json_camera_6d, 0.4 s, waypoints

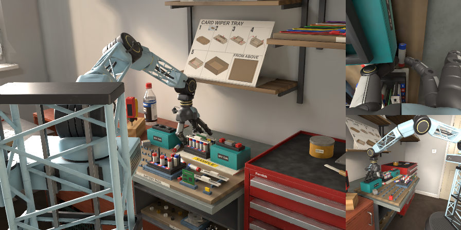R 78 124 1994, 7 95 29, 77 -24 59, 12, tips 0 -23 176, 30 116 165, 0 12 178, -30 120 161. Base. Camera 1633, -4 -95 -31
{"arm": {"position": [0.078, 0.124, 1.994], "rotation": [-0.635, -0.181, 0.751, 0.769, -0.238, 0.593], "gripper": 0.012, "thumb": [0.000, -0.023, 0.176], "index": [0.030, 0.116, 0.165], "middle": [0.000, 0.012, 0.178], "ring": [-0.030, 0.120, 0.161]}, "base": [0.000, 0.000, 0.000]}

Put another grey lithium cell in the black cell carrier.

{"arm": {"position": [0.087, 0.120, 2.001], "rotation": [-0.744, -0.144, 0.652, 0.661, -0.302, 0.687], "gripper": 0.000, "thumb": [0.000, -0.011, 0.172], "index": [0.030, 0.109, 0.170], "middle": [0.000, -0.004, 0.170], "ring": [-0.030, 0.108, 0.169]}, "base": [0.000, 0.000, 0.000]}
